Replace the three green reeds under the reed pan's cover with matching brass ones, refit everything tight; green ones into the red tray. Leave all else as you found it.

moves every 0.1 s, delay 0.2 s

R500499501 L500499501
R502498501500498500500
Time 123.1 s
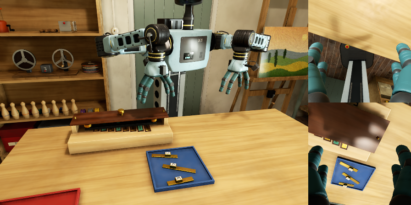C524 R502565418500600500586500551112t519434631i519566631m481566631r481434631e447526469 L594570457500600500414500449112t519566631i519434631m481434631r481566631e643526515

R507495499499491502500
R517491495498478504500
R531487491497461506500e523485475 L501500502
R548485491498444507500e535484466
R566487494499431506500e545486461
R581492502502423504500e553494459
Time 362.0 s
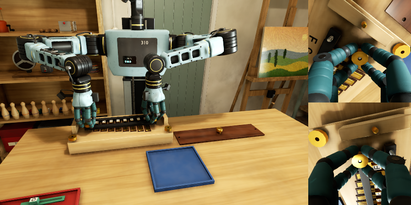C524 R437590407500600500501500600001t518492632i519509632m481510631r481490631e374526450 L500590419500600500570500428003t519509632i519490631m481490631r481509631e570518445

R501499501500529500500t500509496i500487494m500489495r500511495 L500499501500529500500t500491496i500512495m500512495r500488495
R500500501500551500500t500512494i500482491m500484492r500516492e501498499 L500500501500551500500t500484491i500523487m500522487r500477487e500501500
R501500501500568500500t500511494i500483491m500484492r500516492 L500500501500568500500t500480488i500528482m500528482r500471481
R501499501500576500500t499514492i500479487m500478487r500521487 L500499500500576501500
R501499501500578500500r500518489e501499499 L500499501500578500500t499485491m500524484
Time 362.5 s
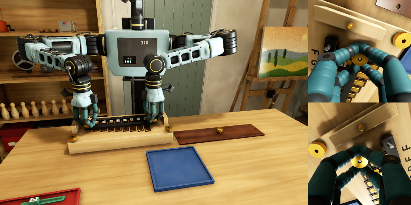C524 R437590407500600500538500593000t519497631i519503631m481505631r481497630e374526450 L500590419500600500538500408000t519502630i519496630m481495630r481506631e570519445

R500498501500578500500t499519489i500474482m500475483r500523484 L500499501499579501500
R500498501500579500500 L500499501499579501500i500527482
R501499501500579500500e501499499 L500499501499579501500
R501499501500579500500 L500499501500578500500
R501499501500579500500 L500499501500578500500
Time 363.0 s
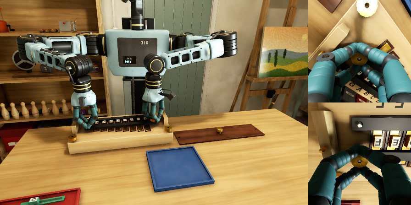C524 R437590407500600500600500508000t520497631i519503631m481504630r481498629e375526450 L500590419500600500434500424000t520500628i519494631m481498629r481505631e570520445

R501499501499579500500e501498500 L501499501500579500500e498500499
R501498501499579500500 L501499501500579501500
R501498501499578500500 L501499501500579501500
R501498501500578500500e500498500 L501499501500579501500
R501499501500579500500t499519489 L501499500499579501500i500530481
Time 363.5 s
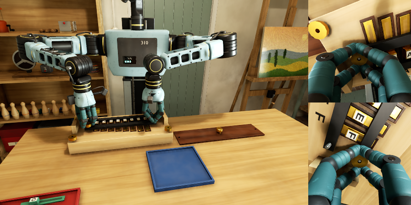C524 R437590407500600500551500414000t520497631i519504631m481504630r481498629e375525450 L500590419500600500403500525000t520499628i519492632m481498629r481505631e570521445

R501499501500579500500 L500499500499579501500t499487493
R501499501499579500500t499514493i500480489m500480489r500516491e501499500 L500499500500578500500e500502499
R501499501499579500500i500479488m500479488r500516491 L500499500500579500500m500522485
R501499501499579500500t499518490i500475484m500474484r500520488 L500499500500579500500
R501499501500579500500t499520488i500472481m500470481r500521485e501499499 L500499500500579500500e498500499
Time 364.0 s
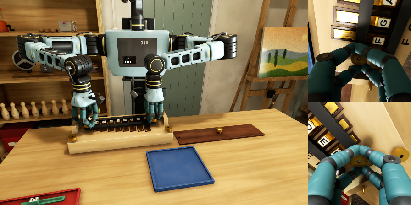C524 R437590407500600500446500416000t520496631i519504631m481507632r481499629e375525450 L500590419500600500480500598000t520498628i519491632m481499629r481507632e571523445

R501499501500579500500t499514492i500480488m500478487r500511493 L499500500500579500500
R501500501500575499500t499520488i500472481m500469480r500517488 L499500501500575500500r500469480
R503500501500555500500t499516491i500475484m500470482r500514491 L499500502500555500500m500518488
R503501501t499518490i500473482m500467480r500515490 L500501502500531501500
R502502501500512500500 Lm500516490
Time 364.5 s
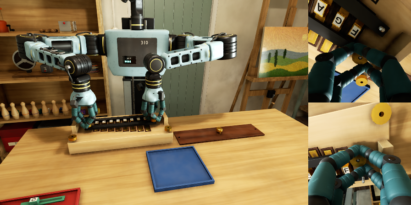C524 R436589407500600500400500509000t520497630i519504631m481511633r481505625e374525450 L500589418500600500577500564000t520497627i519489633m481503626r481510633e571523445

R501502501i500472481
Rt499518489
hold
R501502501500498500500t499515491i500474484m500471483r500512492 Lt499493496i500529482m500513492r500470482
R501501501500496500500t499501497i500491493m500487492r500497500 L500503502500498500500t499507501i500513491m500497500r500487491
R501501501500483500500t499485500i500511499m500506497r500478505e500497500 L501502502500486500500t499522504i500494497m500479505r500507497
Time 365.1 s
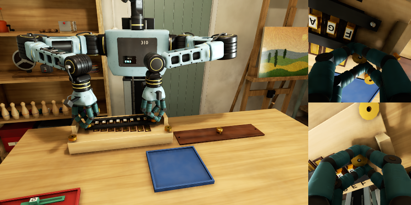C524 R437589407500600500404500527000t520496631i519506632m481511633r481504626e375525450 L500589418500600500587501549000t520497627i519489633m481503626r481510633e571523445

R502500501500461500500t499480501i500519500m500514499r500472506 L501502502501467500500t499526504i500486498m500473505r500514498
R502500501500441500500r500472507 L501501501501449500500t499521503i500485500m500475505
R501500500500430500500i500512500m500509500r500475504 L500500501501439500500t499510501m500484503
R500500501500426500500r500491501e501499499 L500500501500436500500m500493501e499497500
R500499501499425500500i500502500r500499500 L500500502500436500500m500498500
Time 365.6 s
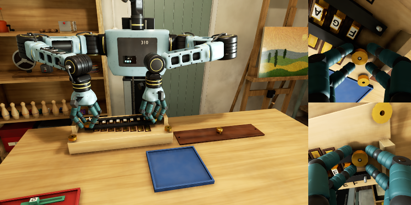C524 R437589407500600500400500493025t519478631i519520631m481521631r481482630e375525450 L500589419500600500570500572025t519521631i519480631m481481630r481521631e571523445

R500499501499425500500 L501499502500435500500
R500499501500424500500m500502500 L501499501500435500500
R500500501500425500500e500500500 L500499500500435499500
R500500501500425500500 L500500500500435499500e497495499
R500499501500425500500 L500500501500435500500
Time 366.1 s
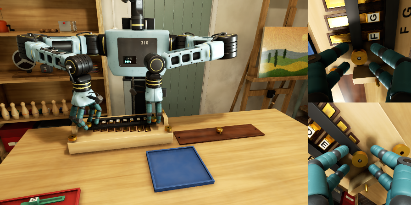C524 R437589407500600500457500410033t519475631i519525631m481524631r481475631e375525450 L500589419500600500486500599033t518525631i519476631m481475631r481524631e571523445

R500499501500424500500 L501499502500435500500
R500499501500424500500 L501499502500435500500
R501500501500425500500e501500499 L501499501500435500500
R501500501500425501500 L501500501500435500500
R501499501499425501500 L501500501500435500500m500499501
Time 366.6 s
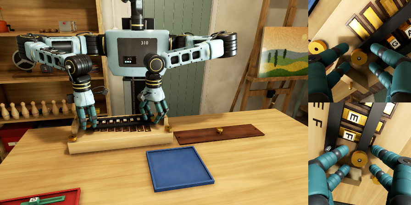C524 R437589407500600500559500419033t519475631i519525631m481525631r481475631e374526450 L500589419500600500412500548033t518525631i519475631m481476631r481525631e571521445

R500500500500424500500 L500500501500435500500
R499500501500424500500e500500500 L500500501500435500500
R500499501500425500500 L500499501500436500500e498494500
R500499501500425500500 L501499501500436500500
R501499501500425500500 L501499501500435500500
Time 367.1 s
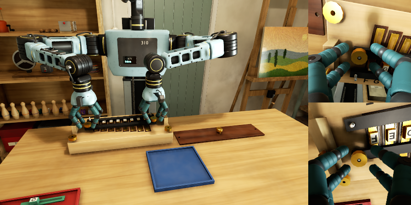C524 R437589407500600500599500513033t519475631i519525631m481525631r481476631e375526450 L500589419500600500409500459033t518525631i519476631m481475631r481525631e571521445

R500500501500424500500e501501499 L501500501500435500500i500498501
R500500501499424500500 L500500501501435500500
R500499501499425500500 L500500501501435500500
R500499501499425500500e500499500 L500500501500435500500
R501500501500425501500 L500500501500435499500
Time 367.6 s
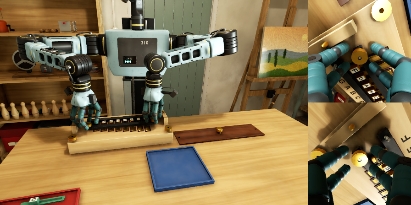C524 R437589407500600500536500593033t519476631i519525631m481525631r481476631e374526450 L500589419500600500477500403033t518525631i519476631m481475631r481525631e570519445

R503500502500437501500 L498500500500446500500
R506500505500460500500 L495499497500466500500
R509499507 L491499495
R511499509 L489499493500495500500
R509499508 L490499494
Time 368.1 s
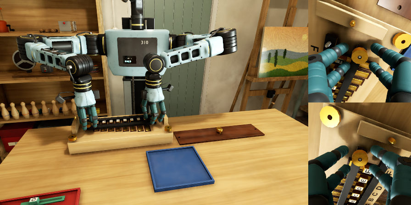C524 R438589407500600500446500584033t519475631i519525631m481525631r481476631e375526450 L499589418500600500555500416034t518525631i519475631m481475631r481525631e569518445

hold
R503499503
hold
hold
hold
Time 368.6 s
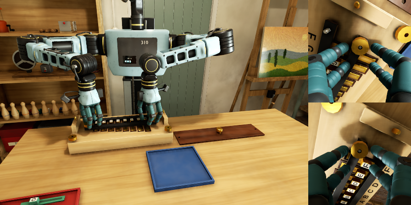C524 R441589409500600500442500582033t519475631i519525631m481525631r481476631e376526449 L496589416500600500558500419034t518525631i519475631m481475631r481525631e566518443

R500500501500496500500t500506500i500494500m500495500r500506500 L501500501500506500500t500494500i500506500m500506500r500495501
R500501502500493500500t500503499i500497499m500498499r500503499 L500501502500510500500t500489500i500511500r500489501
Rt500509497i500486496m500487496r500514496 L500501502500510500500t500495500i500506500m500506500r500490500
Rt500505500i500495500m500496500r500505500 Lt500500499i500501500m500506500r500494500
R500500501t500498501i500502501 Lt500494498i500508497m500506498r500495498
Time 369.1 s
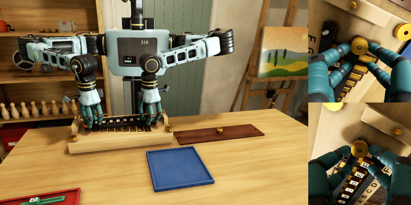C524 R441589409500600500439500579026t519479631i519521631m481522630r481479631e376526449 L496589416500600500553500415024t518519632i519479632m481480631r481518632e566519443

Rm500500502r500501502 Lt500485495i500520492m500516493r500484493
Rm500498501 Lt500478491i500530485m500525486r500474486
Rm500497501 Lt500477490i500534483m500525486r500475485
Rt500507498i500489497m500492497r500509497 L501499502m500518490r500482489
Rt500516494i500477491m500481491r500520490
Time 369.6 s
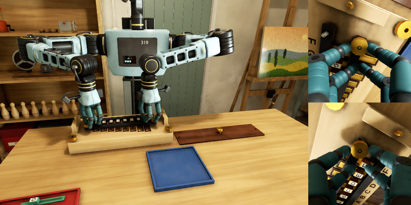C524 R441590409500600500437500578027t519478631i519522631m481516631r481485631e376526449 L496590416500600500550500413021t518518631i519481631m481493627r481504627e566519443

Rt500504500i500500501m500500501r500499500 Li500533483
Rt500505499i500490497m500496499r500504499 L500499502500501500500
R501499500499507500500t500513495i500478490m500486493r500514493 L500499503500507500500
R502499500500515500500t500519491i500468483m500476485r500525485 L499499504500515500500
R502499498500521500500r500522486e504496497 L499499505500521500500
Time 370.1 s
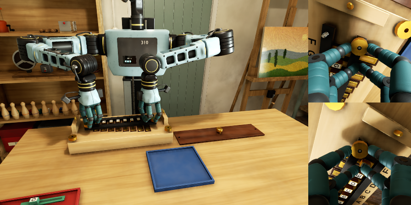C524 R441590409500600500438500578021t519482631i519519631m481508629r481494628e375526449 L496590416500600500549500413020t518518631i519481631m481494627r481504627e566519443

R502499498500523500500t500520492i500468484m500478487 L499499505500522500500e499499500
R502499499500517500500 L500499504500516500500t500484494i500525489m500510495r500490495
Ri500469484 L500499503500509500500t500490497i500515494m500502499r500498499
Lt500487496i500519493m500505498r500495498
Lt500485495i500522491m500509496r500491496
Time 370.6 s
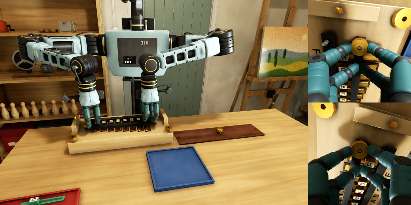C524 R441590409500600500459500591020t517482630i519518631m481506628r481496628e376525449 L495590417500600500526500403020t519518631i519482631m481493627r481504627e566519443

Lt500482493i500525489m500512494r500488494
Lt500481492i500528487m500515493r500486492
R501499500499505501500 L500499502500504500500t499478490i500532483m500518489r500482488
R501499499499512501500 L500499503500512500500
R501499498500519500500 L500499504500518500500
R501499498500523500500 L500499505500522500500r500483489
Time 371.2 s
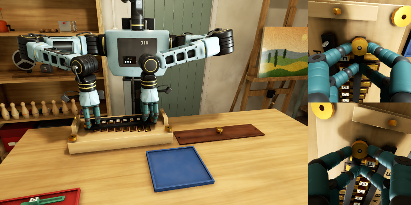C524 R441590408500600500462500592020t517482630i519519631m481506628r481496628e377525448 L495590417500600500523500403019t519518631i519482631m481494627r481504627e566519443

R501499498500520500500 L500499505500519500500
R501499499500513500500i499468484 L500500504500513500500
R501499500500507500500t502520491i499468483
Ri499468483
Ri498468483
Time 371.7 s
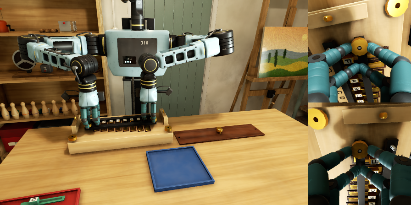C524 R442590407500600500485500599020t517482630i519519631m481506628r481496628e377526448 L495590419500600500499500400020t519518631i519482631m481494627r481504627e566519443

Ri498468483
R500499501499502500500i498468483
R500499500499507500500i498468483
R501499499500513500500i498468483
R501499498500518500500i498468483
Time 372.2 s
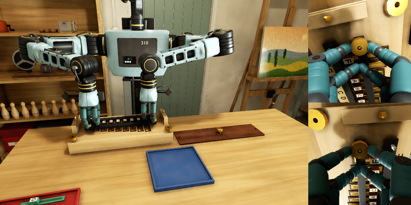C524 R442590407500600500486500599020t518482630i519519631m481506628r481496628e377526448 L495590419500600500498500400020t519518631i519482631m481494627r481504627e566519443

R501499498500520500500i498468483
R500499498500521500500i498468483
R499499498500520500500i498467483 Li501532483
R497499499500515500500t501519492i498468484 Li501532483
Ri498469484 Li502532483
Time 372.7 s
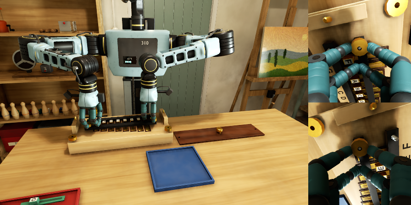C524 R443590406500600500510500600019t518483630i519518631m481506628r481496628e378526447 L495590419500600500498500400020t519518631i519482631m481494627r481504627e566519443

Ri498469484 Li502532483
Ri498469484 Li502532483
R496499502i497469484 Li502532483
Ri497469484 Li502532483
Rt501510496i499484493m500488494r500511494 Li502532483
R496498502t500501500i500501500m500501500r500501500 Li502532483
R496498504500491501500t500498500i500502500m500502500r500498500 Li502532483
R497498506500473501500t500496500i500504500m500504500r500496500 Li502532483
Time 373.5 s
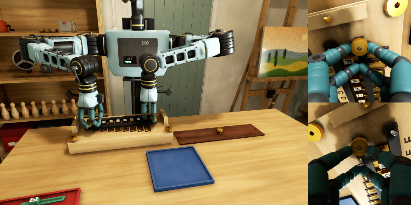C524 R443590406501600500520500598019t518482630i519517631m481506628r481496628e378526447 L495590419500600500498500400020t519518631i519482631m481494627r481504627e566519443

R498499509500456501500t500494500i500506500m500511501r500486501e499498501 Li502532483
R499499510500446500500t501493500i500506500m500513502r500485502e498498502 Li502532483
R499499509500452500500t501497500i500503500m500511502r500487502e498498502 Li502532483
R499499506500469500500t501501500i500501500m500507501r500492501 Li502532483
Ri500499500m500504501r500495501 L500499501i503532483
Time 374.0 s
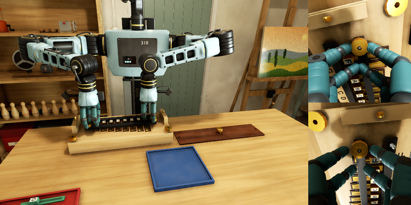C524 R442589408500600500481500598033t518475631i519525631m481516629r481485629e377526448 L495590419500600500498500400020t519518631i519482631m481494627r481504627e566519443

Rm500503501 Li503532483
Rr500498501 Li503532483
R500500501 Li503532483
R500500501500501500500t500505500i500494500m500495500r500505500 Lt499477490i503534482m500519489r500481488
R500500500500504500500t500510500i500489500r500510500 Lt499477489i503535480m500520487r500480487
R500501500499506500500i500493500m500495500r500505500 Li503535480
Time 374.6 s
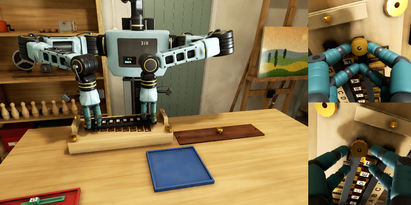C524 R441589409500600500455500589033t519476631i519525631m481524631r481476631e376526448 L495590419500600500498500400020t519518631i519482631m481494627r481504627e566519443

Rt500499500i500498500m500495500r500505500 Li503535480
R500501501500503500500i500500499m500495500r500503500 Li503535480
R500500501t500508498i500488496m500491497r500510497 Lt499476489i503535480m500521487r500480486
Rt500524490i500468484m500472484r500529484 Li503535480
R501499501t500534481i500454467m500459469r500541468 Li503535480
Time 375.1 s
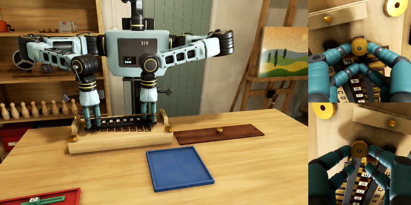C524 R441590409500600500460500592024t519480631i519520631m481517631r481484631e376526448 L495590419500600500498500400020t519517631i519482631m481494627r481504627e566519443

Rt500535478i500451461m500464469r500535468 Li503535480
Rt500532481i500454465m500469475r500531474 Li503535480
Rt499530483i500455468m500470477r500529477 Li503535480
Ri500456469m500471478 Li503535480m500520487r500480487
R500499502499501500500t500529484r500528478 L500499502499502500500i504535480
R501499501499507500500i500457470m500472479r500528479 L501499502499505500500i504535480
R501499500499513500500r500527479 L501499503500509500500i504535480
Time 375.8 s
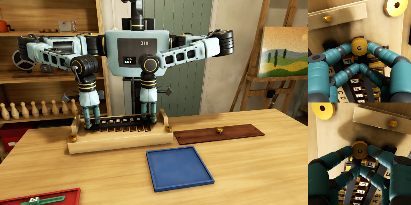C524 R441590408500600500460500592019t518483630i519518631m481505626r481496626e377526448 L495590419500600501498501400020t519517631i519482631m481494627r481504627e566519443

R501499499500518500500 L501499503500511500500i504535480
R501499498500521500500 L501500504500513500500i504535480
R501499498500522500500i500457471m500473480 L501500504500513500500i504535480
R501499498500522500500 L501499504500514500500i504535480
R501499498500522500500 L501499504500514500500i504535480
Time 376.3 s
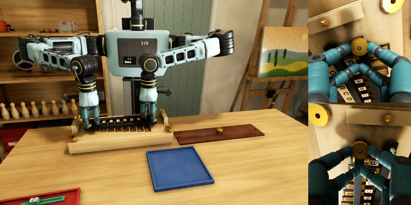C524 R441590407500600500479500598019t518483630i519518631m481505626r481496626e377526448 L495590419500600500486500401020t519517631i519482631m481494627r481504627e566519443

R501499498499521500500 L501499504500513500500i504535480
R501499499499516500500 L501499503500509500500i504535480m500521487
Li504535479
R500499501 Li504536479r500480486
Li504536479
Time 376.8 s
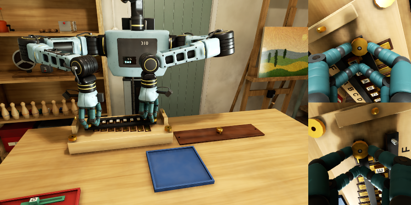C524 R442590406500600500504500600019t517483630i519519631m481505626r481496626e377527448 L495590420500600500471500404020t519518631i519482631m481494627r481504627e567520443

R500499501500502500500 Li505536479
Li505536479
Li505536479
Rt501515494i499475489m500485491r500515491 Lt499487495i503520492m500511494r500489494
Rt500499500i500499500m500501500r500501500 Lt500499500i500499500m500501500r500500501
Rt500498500i500502500m500502500r500498500 Lt500502500i500498500m500498500r500502500
Rt500496500i500504500m500503500r500496500 Lt500504500i500496500m500496500r500504500
Rt501495500i500505499m500509501r500489501 L500500501t499506500i500494500m500490501r500512501
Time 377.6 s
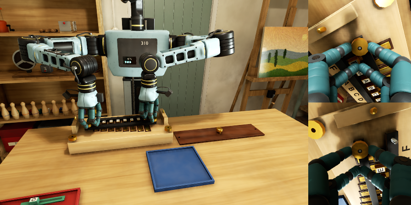C524 R442590406500600500506500600023t517481630i519520632m481507627r481495627e377527447 L495589420500600500470500404023t520519631i519480631m481493628r481505628e567520443

Rt501494500i500505499m500512503r500486503 Lt499506500i500494500m500488503r500514503
Rt501497501i500502500m500512504r500487504 Lt499502500i500498500m500488503r500513503
Rm500509503r500491503 Lm500492502r500509502
R501499501i500499500r500494501 Lm500495501
R501498501m500503501r500496501 L500499501m500497501r500503501
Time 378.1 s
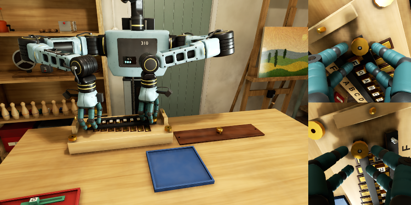C524 R442590406500600500507500600035t518475631i519526631m481520630r481481630e377527448 L495590420500600500470500405035t519526631i519474631m481480630r481520630e567520443

R501496501e500495500 L500496501
R500492501m500502500 L500492501
R500486502 L501486501m500499500r500501500
R500479502m500501500 L501479501
R499477499500498500500 L504477499500497500500
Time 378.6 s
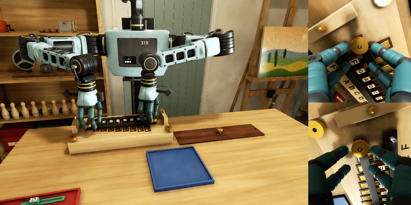C524 R442588406500600500507500600034t518475631i519525631m481524631r481476631e378525447 L495588420500600500470500405034t518525631i519475631m481476631r481524631e567519443

R495480494500495500500 L508480496500490500500
R488485486500489500500 L517485488500478500500
R480489475500481500500 L529488478500463500500
R474494468500475500500 L538494471500451500500e519496511
R472502465500472501500 L542502468500445500500e519499511
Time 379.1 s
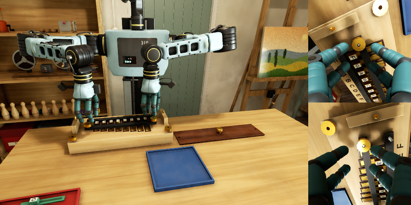C524 R439581404500600500500500600033t518475631i519525631m481525631r481476631e377523448 L499580418500600500484500401034t518525631i519475631m481476631r481524631e569516445

R475509469499474501500 L537510472500449500500
R482513478499479501500 L527514480500460500500
R489512487499486500500 L516512489500474499500
L508507495499486499500
hold
